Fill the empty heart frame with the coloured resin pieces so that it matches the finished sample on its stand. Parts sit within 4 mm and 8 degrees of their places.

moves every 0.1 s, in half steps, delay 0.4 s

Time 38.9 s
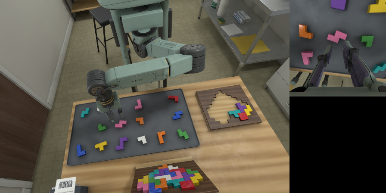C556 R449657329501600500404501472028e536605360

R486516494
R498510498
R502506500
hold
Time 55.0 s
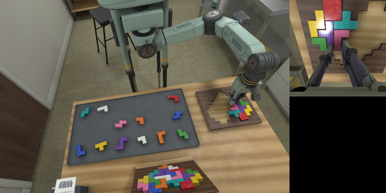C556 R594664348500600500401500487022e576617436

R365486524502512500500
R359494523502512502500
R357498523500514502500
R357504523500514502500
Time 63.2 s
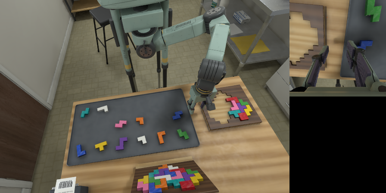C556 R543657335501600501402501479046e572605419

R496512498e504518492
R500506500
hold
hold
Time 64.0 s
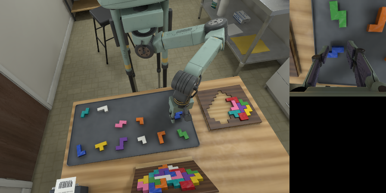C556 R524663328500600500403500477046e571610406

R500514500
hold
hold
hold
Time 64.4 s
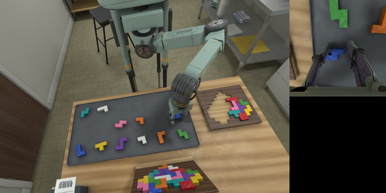C556 R524667328500600500403500476046e571611405

hold
R500498500
R500488500
R502478500
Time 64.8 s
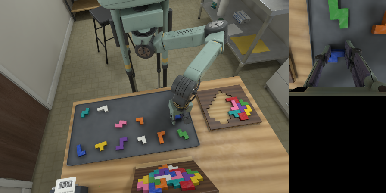C556 R524668328500600500403500476035e571612405

R506470502500504500500
R516466507500512500500
R538464513500532500500
R561468522500552500500
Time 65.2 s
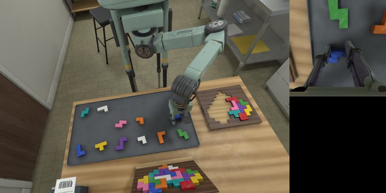C556 R524667328500600500403500476034e571612405

R579476527500566500500
R587484529500572500500e512514552
R591492531502578498500e508504556
R591496533500578498500e506506552
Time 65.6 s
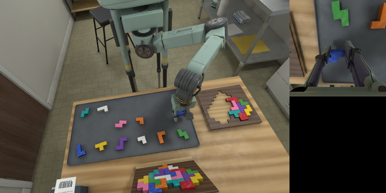C556 R528661330500600500401500487034e572610408

R589500531500576498500e504500554
R589500531500576500500e502504548
R591504533500578500500e499496546
R589508531500576498500e499500540
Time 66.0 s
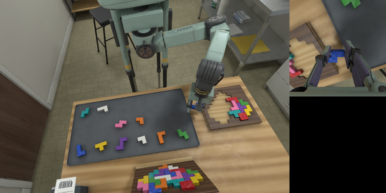C556 R546657336499600500408499538034e575614420

R585510529500572498500e503514532
R571514524500564498500e501512524
R547516518500542498500e497496518
R526514509500524498500e496488512
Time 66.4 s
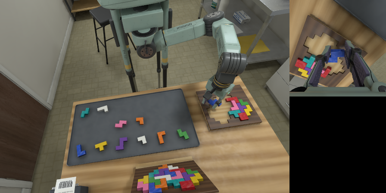C556 R565657342499600500442500581034e575615430

R510510502e498492506
R502508500
R500504500
hold
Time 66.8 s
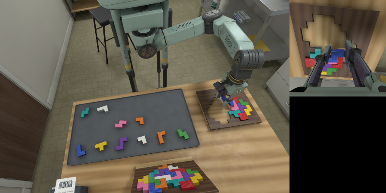C556 R580660347500600500482500598034e575616436

hold
hold
R500500502
R502504504
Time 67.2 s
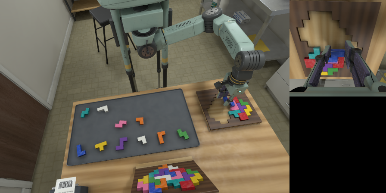C556 R581661348500600500486500599034e575615437

R504508504
R504510502
R502512502
R500512502
R498512500
R500510500
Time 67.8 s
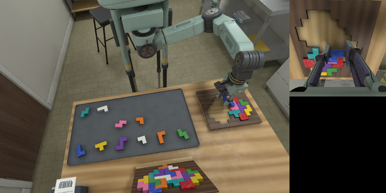C556 R582662348500600500486500599034e575616438

R500512500
R500510500
hold
hold
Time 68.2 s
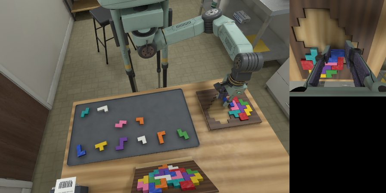C556 R582665349500600500486500599034e576617438

R500500500500500500510
R500500500500500500506
hold
hold
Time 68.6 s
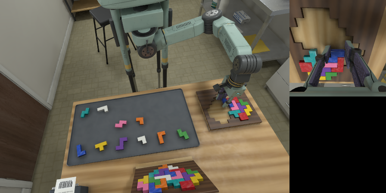C556 R582666349500600500486500599034e576618438

R500498500
R500490500
R498482500
R490474500
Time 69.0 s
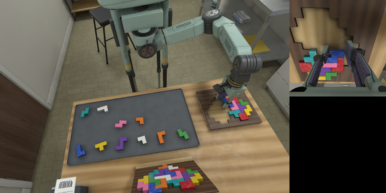C556 R582666349500600500486500599041e576618438

R474470499500500500488
R438470498500498500500
R400472499
R368478498500496500500
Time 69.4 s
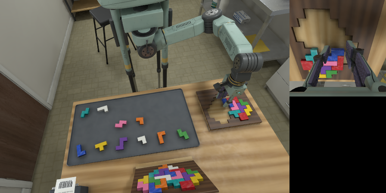C556 R581664349500600500486500599040e576617438

R356486497500496502500
R348494497500494502500
R350498497
R348500497502496502500e494480436
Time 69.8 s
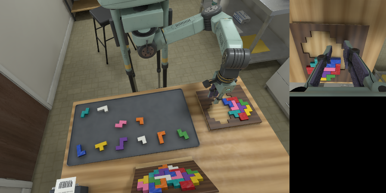C556 R566658349501600500485500599028e574612438

R348500497502494502500e495490418
R344500497500494502500e493502400
R348500497500496502500e484500389
R348500497500496502500e472506371
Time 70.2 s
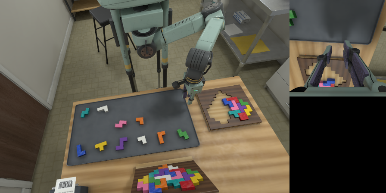C556 R535656348501600500481501598028e573606431

R348500495500494502500e458502365
R346500497e441504358
R348500497500496502500e425508357
R346500497500494504500e406506363
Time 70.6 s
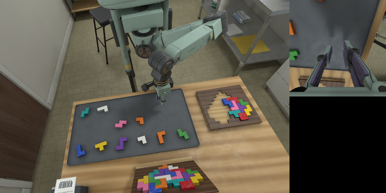C556 R503656348501600500478500597028e570604411

R348502495500494504500e394504376
R344504497500496502500e376502384
R350508497500496502500e371504402
R360512497500496502500e375520414
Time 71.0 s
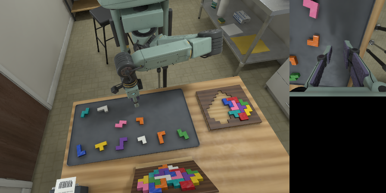C556 R471656348501600500474500597028e557604381

R378518498498496502500e386522434
R418522497
R456520499498498502500
R484516497
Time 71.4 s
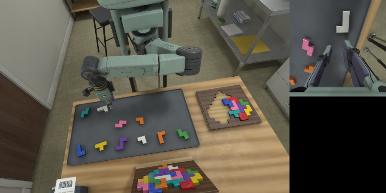C556 R439657347501600501471499596028e532604357

R496512498500500502500
hold
hold
hold
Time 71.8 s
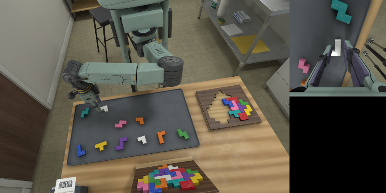C556 R424661347501600500469500595028e514607348

R500512500
R500524500
R500528500
R498524500500500500481
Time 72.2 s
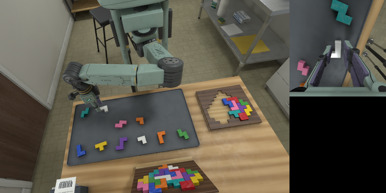C556 R424663347500600500469500595028e514608348

R500516502
hold
R500500500
hold
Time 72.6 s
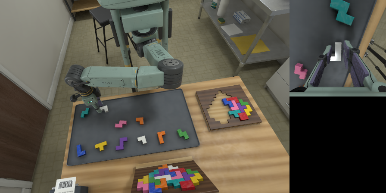C556 R424667347500600500469500595028e514610347

hold
hold
hold
R500498500
